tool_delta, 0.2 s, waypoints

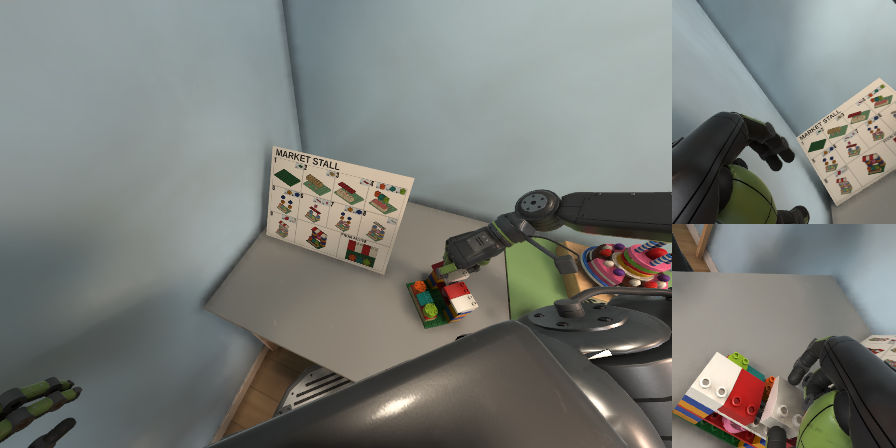R 291 510 254, -1 100 -1, -98 -1 -20, 27, tips 17 18 107, 16 76 108, 6 45 63, -10 42 56, -22 42 50. L -344 365 -5, 33 64 69, -29 77 -57, 42, tips 15 -18 124, 24 -76 126, 6 -75 125, -10 -40 66, -21 -39 59. Base. Head -19 51. Camera 636, 0 77 63, 100 0 0

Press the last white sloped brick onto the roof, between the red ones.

R501499505500499500485t500505499i501495499m500500500r500499501l501499501 L500501500499500499500t500500500i500499500m500500500r500500500l500500499 B501500500
